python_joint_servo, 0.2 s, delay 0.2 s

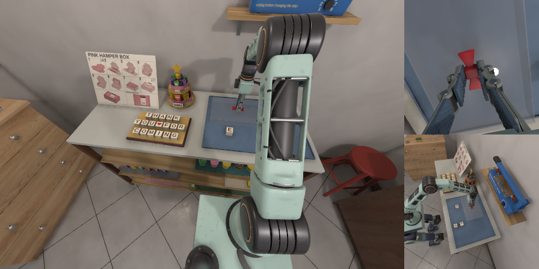R joints -6 42 -9 79 7 59 86, 613 6 891, 0 0 -100, -100 0 0, 21. Torso joints 304. Base. Camera -7 144 1431, 59 7 -81, 12 -99 0
arm.servo_j([-0.107, 0.737, -0.151, 1.386, 0.114, 1.027, 1.510])
arm.gripper.move(0.021)
torso.move(0.304)
base.move(0.000, 0.000, 0.000)

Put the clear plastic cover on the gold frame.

arm.servo_j([-0.108, 0.725, -0.153, 1.381, 0.113, 1.042, 1.510])
arm.gripper.move(0.011)
